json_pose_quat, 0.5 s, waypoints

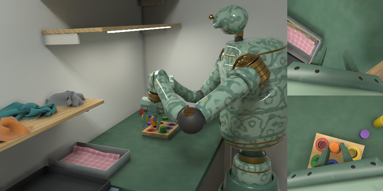R 485 -157 82, 41 5 -91, 12 -99 -1, 33. L 470 164 151, 21 0 -98, -98 0 -21, 51. Base. Camera 331 1336 579, 13 -96 -24, -99 -12 -5
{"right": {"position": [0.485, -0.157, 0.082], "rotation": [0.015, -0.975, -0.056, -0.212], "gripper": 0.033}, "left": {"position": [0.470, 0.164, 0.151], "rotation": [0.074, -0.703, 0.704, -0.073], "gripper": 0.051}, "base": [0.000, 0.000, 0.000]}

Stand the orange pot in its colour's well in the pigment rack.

{"right": {"position": [0.471, -0.155, 0.076], "rotation": [0.016, -0.976, -0.057, -0.210], "gripper": 0.027}}
